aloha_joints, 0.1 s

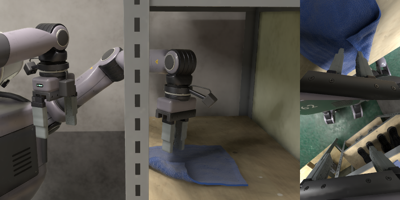R joints 139 0 -88 83 -41 97 -93, 274 51 1060, 0 0 -100, 0 100 0, 94. L joints 131 20 -124 61 -45 95 9, 518 191 1002, -4 -7 -100, -38 -92 8, 32. Torso joints 213. Camera 796 -557 1317, -41 88 -24, 91 42 0
[2.288, 0.355, -2.171, 1.070, -0.777, 1.655, 0.156, 0.34, 2.429, 0.003, -1.535, 1.442, -0.720, 1.692, -1.630, 1.00, 0.213]

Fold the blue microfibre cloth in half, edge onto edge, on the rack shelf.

[2.221, 0.270, -2.194, 0.906, -0.766, 1.663, 0.156, 0.34, 2.429, 0.003, -1.535, 1.444, -0.719, 1.691, -1.629, 1.00, 0.213]
